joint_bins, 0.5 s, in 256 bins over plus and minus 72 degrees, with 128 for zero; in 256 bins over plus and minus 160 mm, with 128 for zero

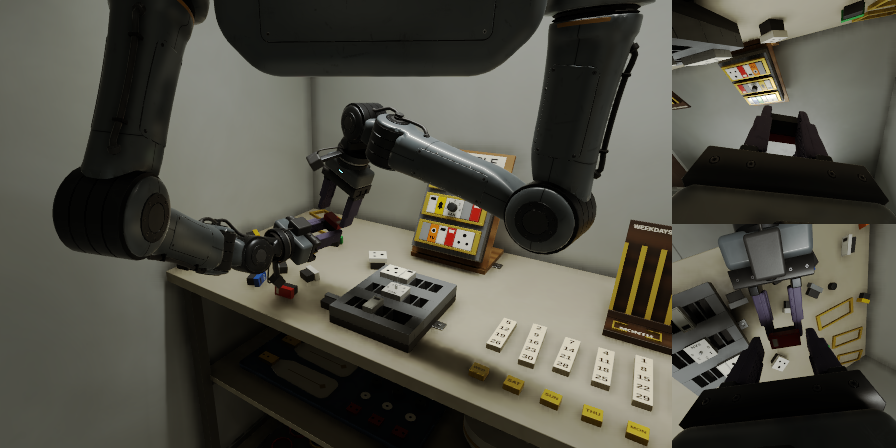R joints -2 4 -51 114 10 -87 81, 323 82 194, 24 29 -93, 59 72 37, 60. L joints -34 6 0 98 -38 21 -34, 334 98 147, 78 -62 -5, 59 71 37, 35. Torso joints 595. Base. Camera -560 -12 500, 93 10 -35, 10 -99 -1

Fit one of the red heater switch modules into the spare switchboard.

128 126 129 122 128 132 127 53 128 128 128 128 128 128 128 0 128 128 128 128
